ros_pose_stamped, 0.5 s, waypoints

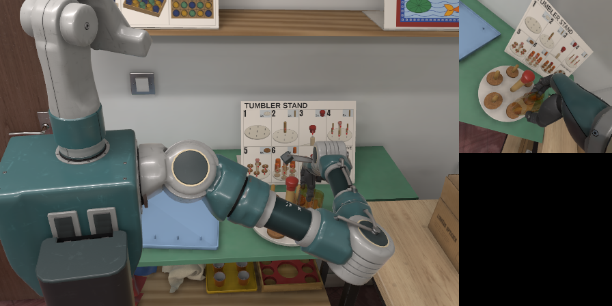R 363 -548 1083, -3 0 -100, 98 -21 -2, 40, tips 15 18 124, 24 73 125, 6 72 125, -10 43 56, -22 42 51. Base. Camera -535 -111 1867, 81 -18 -56, -19 -98 4
pose: {position: {x: 0.3632, y: -0.5477, z: 1.0825}, orientation: {x: -0.779, y: -0.627, z: 0.010, w: 0.007}}
gripper: {position: 0.0395}
thumb: {thumb_x: 0.0151, thumb_y: 0.0180, thumb_z: 0.1243}
index: {index_x: 0.0241, index_y: 0.0727, index_z: 0.1253}
middle: {middle_x: 0.0065, middle_y: 0.0724, middle_z: 0.1253}
ring: {ring_x: -0.0100, ring_y: 0.0432, ring_z: 0.0557}
little: {little_x: -0.0219, little_y: 0.0417, little_z: 0.0505}
base: {forward: 0.0000, left: 0.0000, turn_left: 0.000}

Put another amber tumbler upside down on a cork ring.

pose: {position: {x: 0.3608, y: -0.5604, z: 1.0753}, orientation: {x: -0.776, y: -0.630, z: 0.013, w: 0.006}}
gripper: {position: 0.0246}
thumb: {thumb_x: 0.0161, thumb_y: 0.0335, thumb_z: 0.1215}
index: {index_x: 0.0229, index_y: 0.0636, index_z: 0.1234}
middle: {middle_x: 0.0063, middle_y: 0.0646, middle_z: 0.1232}
ring: {ring_x: -0.0101, ring_y: 0.0434, ring_z: 0.0556}
little: {little_x: -0.0211, little_y: 0.0409, little_z: 0.0512}
base: {forward: 0.0001, left: 0.0000, turn_left: 0.000}
